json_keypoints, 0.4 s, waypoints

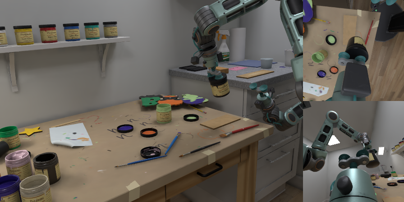R 379 73 163, 0 61 79, 100 0 1, 40. L 459 248 217, -1 -34 -94, -99 16 -4, 0. Camera -271 1084 443, 79 -55 -27, -59 -81 -5
{"right": {"points": [379.5, -0.2, 68.5, 349.0, 73.2, 163.2, 409.0, 73.0, 163.7]}, "left": {"points": [460.0, 289.0, 329.6, 448.7, 250.0, 216.2, 468.4, 246.8, 217.1]}}

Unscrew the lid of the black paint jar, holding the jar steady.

{"right": {"points": [379.4, -0.9, 69.1, 349.2, 73.3, 163.3, 409.2, 73.1, 163.6]}, "left": {"points": [401.1, 253.6, 353.6, 389.7, 190.8, 251.5, 409.4, 187.8, 253.1]}}
